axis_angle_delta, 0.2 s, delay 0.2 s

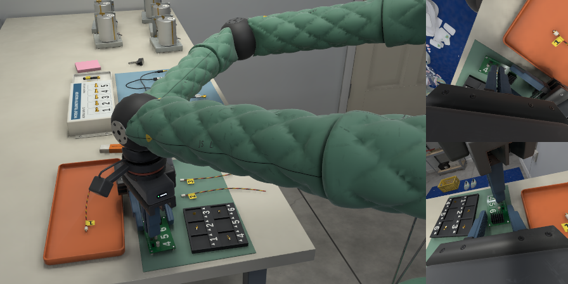R 851 -69 17, 2 89 -46, 100 -3 0, 45. L 863 -31 34, -2 -2 -100, 23 -97 1, 4. Camera 959 600 571, -27 -82 -50, -95 32 0

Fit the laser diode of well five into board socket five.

right position: 0.0 0.0 -0.3; rotation: -0.99 -0.11 0.01 0.3; gripper: 3.6
left position: 0.3 0.2 -0.1; rotation: -0.95 0.32 -0.02 1.5; gripper: 0.0
